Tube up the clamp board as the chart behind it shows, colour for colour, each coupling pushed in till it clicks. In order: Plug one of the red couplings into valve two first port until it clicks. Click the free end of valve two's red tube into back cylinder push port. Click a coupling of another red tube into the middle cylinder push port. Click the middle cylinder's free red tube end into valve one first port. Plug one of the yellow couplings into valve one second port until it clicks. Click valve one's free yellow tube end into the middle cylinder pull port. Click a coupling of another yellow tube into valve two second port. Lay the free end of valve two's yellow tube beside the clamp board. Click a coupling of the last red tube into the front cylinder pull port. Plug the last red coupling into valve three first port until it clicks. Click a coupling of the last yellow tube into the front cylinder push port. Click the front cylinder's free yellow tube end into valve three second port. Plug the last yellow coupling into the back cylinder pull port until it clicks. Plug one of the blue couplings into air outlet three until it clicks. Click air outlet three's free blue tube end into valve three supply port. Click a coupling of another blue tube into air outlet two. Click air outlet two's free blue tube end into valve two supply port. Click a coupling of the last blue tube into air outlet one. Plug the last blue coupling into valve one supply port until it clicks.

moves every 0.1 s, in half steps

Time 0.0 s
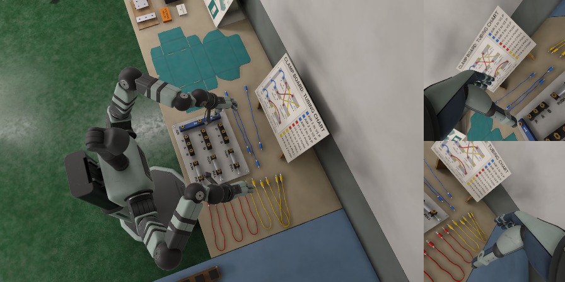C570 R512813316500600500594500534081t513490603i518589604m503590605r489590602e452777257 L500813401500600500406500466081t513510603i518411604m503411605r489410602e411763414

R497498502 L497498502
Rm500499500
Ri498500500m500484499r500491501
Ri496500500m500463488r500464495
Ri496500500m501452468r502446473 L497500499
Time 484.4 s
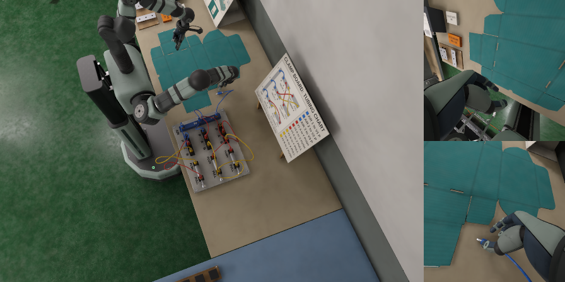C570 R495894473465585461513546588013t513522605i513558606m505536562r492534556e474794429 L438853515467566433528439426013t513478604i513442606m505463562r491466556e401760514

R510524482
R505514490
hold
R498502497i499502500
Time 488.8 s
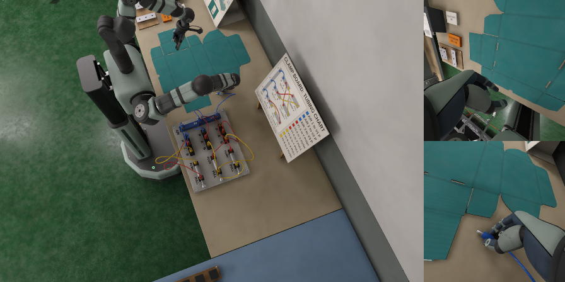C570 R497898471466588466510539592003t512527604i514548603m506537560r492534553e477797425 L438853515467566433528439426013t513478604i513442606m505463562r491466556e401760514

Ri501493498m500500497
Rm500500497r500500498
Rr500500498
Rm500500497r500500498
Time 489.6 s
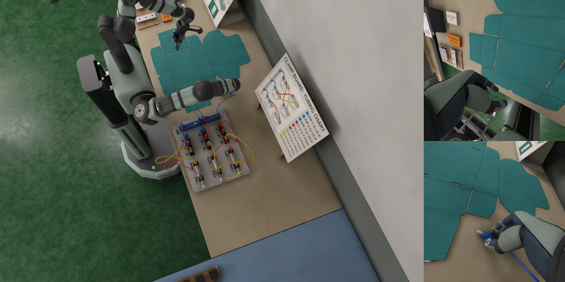C570 R497898470466591477510528595003t512527604i514548604m506537555r492534549e479798419 L438853515467566433528439426013t513478604i513442606m505463562r491466556e401760514

R499500491535500499500m500501498r500501499
R500498493536500500500
R498498494532500501500
R499500496519500500500t501510497r500501499
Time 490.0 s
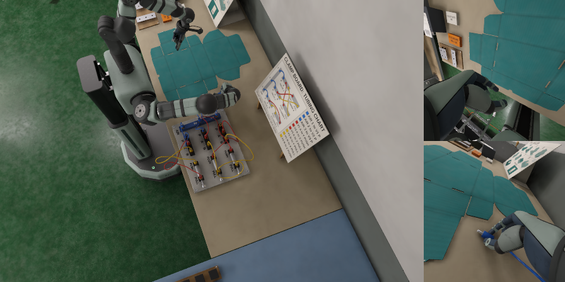C570 R497899469466594502510502599003t513528604i514549604m506538553r492535548e481802406 L438853515467566433528439426013t513478604i513442606m505463562r491466556e401760514

Rt501508498i500495498
Rt501507498
Rr499501499
R500500500499500503500t501505499i501496499r500501500
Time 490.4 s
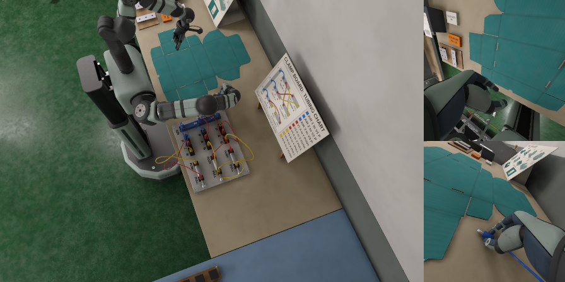C570 R497899469466594503510501599003t513528604i513550604m506538553r492536547e481803405 L438853515467566433528439426013t513478604i513442606m505463562r491466556e401760514

R501504497502498513500t500501500i500499500r500500501
R501506494500496522500t500499500i501500500r501499501
R501504494500494522500i500501500r500499500
R501504494501494521500t499498500
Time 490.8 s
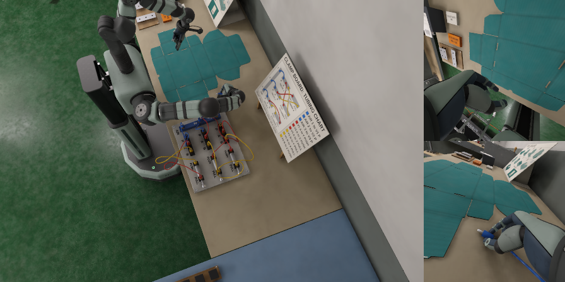C570 R497899468453588502507502600005t514528604i514552605m506538553r492535548e483808405 L438853515467566433528439426013t513478604i513442606m505463562r491466556e401760514

R499504496501496521500t499498500
R499504498501496521500
R499504498501496521500t499498500
R501504497501496521500t499498500
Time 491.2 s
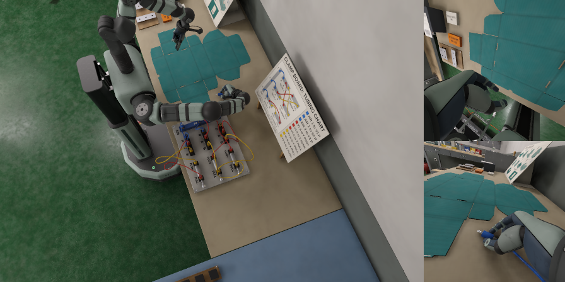C570 R497899468440580501503501600006t514527604i514552605m506538553r492535547e485816405 L438853515467567433528439426013t513478604i513442606m505463562r491466556e401760514

R499504498501494521500t498497500
R499504498501496516500
R497504499499498510500t498497501
R497502499
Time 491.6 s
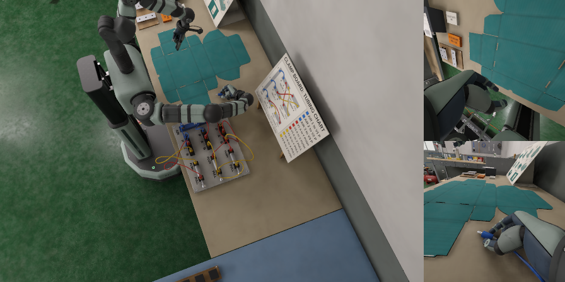C570 R497899468432573500501501600006t514526603i514551605m506538553r492535547e486824405 L438853515467567433528439426013t513478604i513442606m505463562r491466556e401760514

hold
Rt497497501
hold
Ri500500499
